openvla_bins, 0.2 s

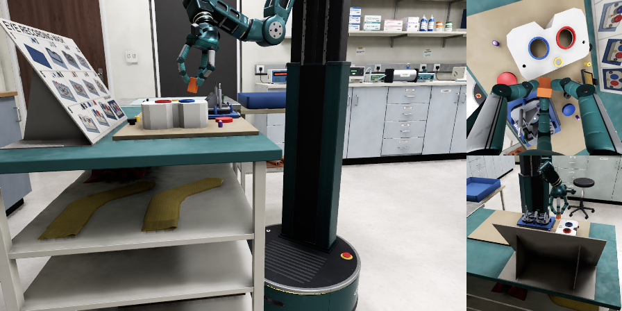R -114 -223 916, -24 96 13, -75 -27 61, 23, tips 0 -19 151, 18 11 151, -16 9 151. Base. Camera 1014, -1 -97 -26

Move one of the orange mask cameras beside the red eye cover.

154 133 116 130 130 114 14 128 128 128 128 128 128 128 128 128 128 128 128
